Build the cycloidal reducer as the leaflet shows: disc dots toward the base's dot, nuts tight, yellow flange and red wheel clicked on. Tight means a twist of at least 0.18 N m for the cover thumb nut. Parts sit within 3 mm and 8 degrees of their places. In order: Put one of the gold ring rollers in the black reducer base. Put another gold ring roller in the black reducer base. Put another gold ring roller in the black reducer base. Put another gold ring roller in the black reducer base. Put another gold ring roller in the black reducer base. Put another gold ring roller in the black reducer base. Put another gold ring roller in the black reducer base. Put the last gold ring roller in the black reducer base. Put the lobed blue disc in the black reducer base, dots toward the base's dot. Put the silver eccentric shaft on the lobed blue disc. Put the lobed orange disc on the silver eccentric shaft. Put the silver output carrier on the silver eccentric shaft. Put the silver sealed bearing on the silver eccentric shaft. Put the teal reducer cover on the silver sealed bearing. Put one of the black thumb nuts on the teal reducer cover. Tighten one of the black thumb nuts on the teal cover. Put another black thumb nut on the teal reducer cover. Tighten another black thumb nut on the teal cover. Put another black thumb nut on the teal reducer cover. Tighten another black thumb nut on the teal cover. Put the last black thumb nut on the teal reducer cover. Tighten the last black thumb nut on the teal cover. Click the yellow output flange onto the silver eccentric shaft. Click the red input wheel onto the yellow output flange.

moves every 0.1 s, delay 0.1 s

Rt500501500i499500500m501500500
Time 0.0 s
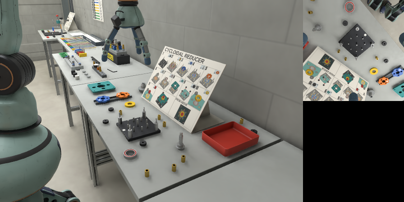C524 R483543433500600501431499572142t500418647i571541647m429541647e399459427

R498502505500502500500t500512500i490494500m510494500
R495506512500504500500
R491511522500507500500t500511499i491495499m509495499
R488516532500510500500t500507499i491495499m509495499
R485519538500512500500t500506500i490495500m510495500
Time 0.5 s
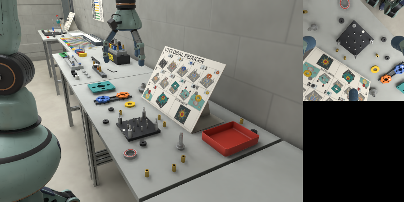C524 R480546440500600500437500578122t500431647i560534647m440534647e398459427

R484519541501514500500t500505500i490494500m510494500
R484520542501514500500t500506500i489494500m511494500
R483520542501514500500t500507500i490494500m510494500
R483521542501514500500t500508500i490494500m510494500
R484521542501514500500t500508500i490494500m510494500
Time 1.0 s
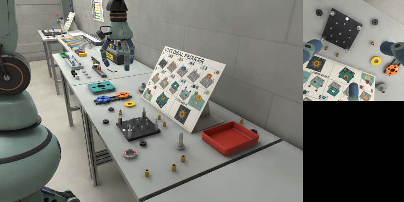C524 R470557462500600500460500591092t500441646i544526647m456526647e400459426

R484520541502514500500t500508500i490494500m510494500
R485518538502513500500t500509500i490494500m510494500
R487515532501510500500t500510500i490494500m510494500
R491511523501507501500t500512500i489494500m510494500
R495507514501505501500t500512500i489494500m511494500
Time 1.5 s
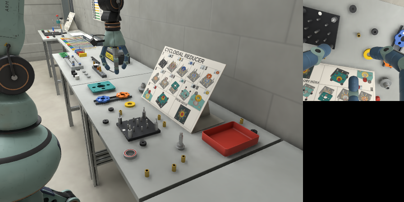C524 R462567482500600500481500598061t500455647i530517647m470517647e406460431

R499502505501502500500t500512500i489494500m511494500
R500500501t500512500i495497500m506496500
Rt500512500i495497500m505497500
Rt500512500i497498500m503498500
Rt500504498i492495497m508495497
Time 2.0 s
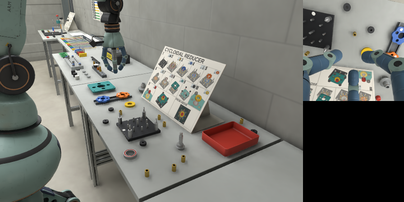C524 R461568484500600501484499599031t500474647i519511647m481511647e408461432

Rt500512494i480489489m520489489
R500503500t500502500i497498499m503498499
R500511500500501500500t500509498i492495496m508496496
R500522501500502500500t500494503i510506505m490506505
R500535501500503500500t500498502
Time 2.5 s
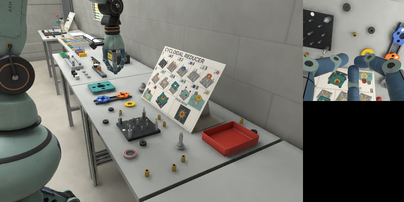C524 R461571484500600501485499599007t500484644i508504642m492504642e409461433

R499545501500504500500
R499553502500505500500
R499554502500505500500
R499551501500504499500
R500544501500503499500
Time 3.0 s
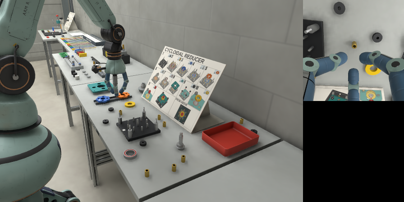C524 R461598485499600500493500600023t500480647i516510646m484509646e421467445

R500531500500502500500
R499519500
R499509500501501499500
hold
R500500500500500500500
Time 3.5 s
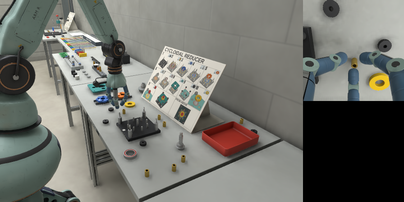C524 R461611485500600500497500600023t500480647i517510646m484510646e429474454

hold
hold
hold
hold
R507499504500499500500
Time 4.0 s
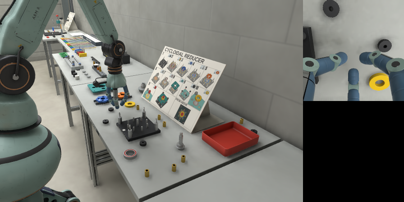C524 R461611485500600500496500600023t500480647i517510646m484510646e429474454

R514497510500497500500
R523497517500495500500
R531497522500494500500
R533499523500494500500
R532500522500494500500
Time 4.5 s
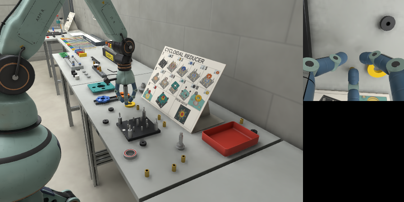C524 R472609493500600500489500599023t500480647i517510646m484510646e433477456

R524502517500496500500
R515504511501497499500
R507503505
hold
R500500500500500500500
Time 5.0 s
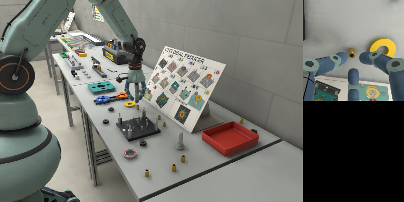C524 R481610500500600500483500598023t500480647i517510646m484510646e439483461

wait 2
R501505500
R503510500
R503512500
R503511500
R502510500
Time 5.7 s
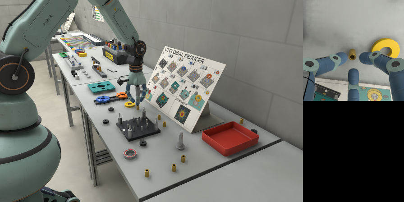C524 R482614500500600500482500598023t500480647i517510646m484510646e441486462

R500510500
R500510499
R500508500
R500504500
hold
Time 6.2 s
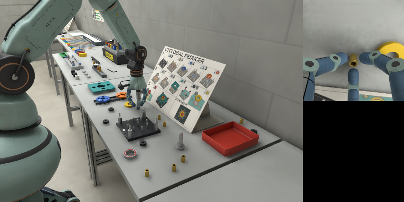C524 R483619500500600500483500598023t500480647i517510646m484510646e443489464

hold
Rt500505500i497498500m503498500
hold
Rt500505500i496498500m504498500
Rt500505500i496498500m504498500
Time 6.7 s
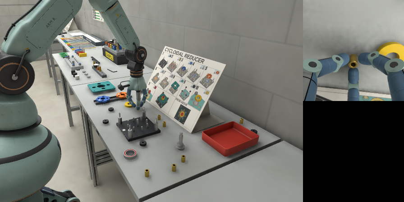C524 R483619500500600500483500598017t500485647i514508646m486508646e443489464

Rt500505500i496498500m504498500
Rt500505500i496498500m504498500
Rt500502499i497498499m503498499
Rt500505496i492495495m508495495
R500501500t500509494i487492491m513492491
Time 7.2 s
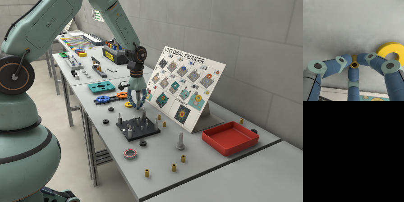C524 R483619500500600500483500598011t500488647i512507647m488507647e443489464

Rt500510494i487493491m514493491
R500495499i487493493m513494493
R500486498i488494493m512494493
R499477490
R499471478500499500500m512493493
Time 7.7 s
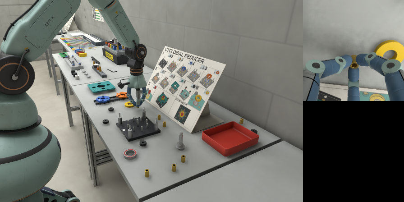C524 R483615499500600500482500598009t500489646i511506646m489506646e442487463

R499472464500498500500
R498480451499497500500
R498487445499496500500
R498489443500496500500
R497489442499496500500
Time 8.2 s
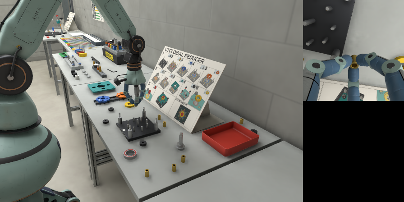C524 R482605479500600500478500598009t500489646i511506646m489506646e435475449

R497490442499496501500
R498497446499497501500
R499508455499497500500
R499516467
R499519484
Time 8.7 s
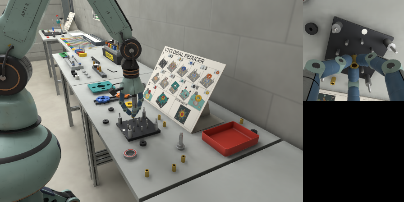C524 R482603448500600501471499596009t500489646i511506646m489506646e432470437

R500515495
R500507499
hold
hold
hold
R502503499
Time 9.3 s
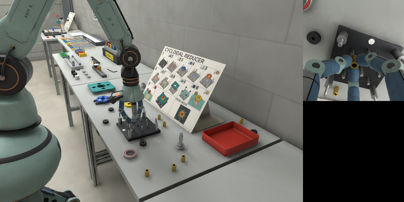C524 R481608445500600500471500596009t500489646i511506646m489506646e437472437

R503507498
R502511499
R501513500
R500514500
R500513500
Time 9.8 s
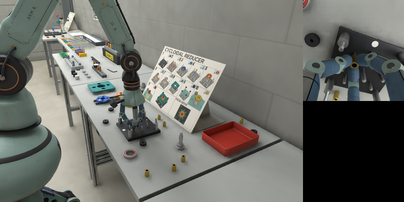C524 R482613445500600500471500596009t500489646i511506646m489506646e441475438

R499507500
R500502500
hold
hold
R500500500500499500500t500506497i490495495m509495495
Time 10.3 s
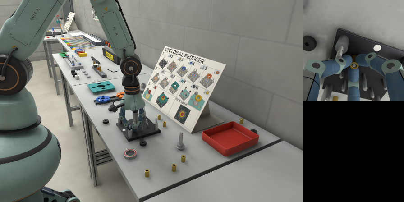C524 R482616445500600500471500596009t500489646i511506646m489506646e444477438

R500499500t500502499i496498498m503498498
R501492500t500499500i501501500m499501500
R504483502500501500500t500497500i503502500m497502500
R512475506500505500500t500495500i504502500m496502500
R522472511500508500500m497502500
